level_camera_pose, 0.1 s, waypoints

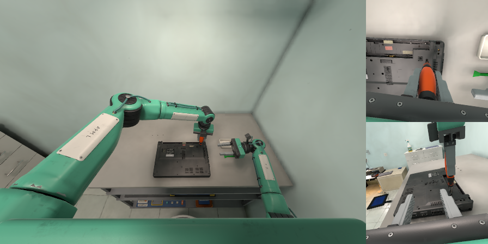R 226 641 389, -99 12 -1, -1 0 100, 50. L 116 631 459, 0 100 0, 99 0 -13, 26. Base. Head 0 46. Camera 759, 0 72 69, 100 0 0
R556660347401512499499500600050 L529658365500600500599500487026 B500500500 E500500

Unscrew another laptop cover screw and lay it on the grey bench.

L529658365500600500579500439000 E503500
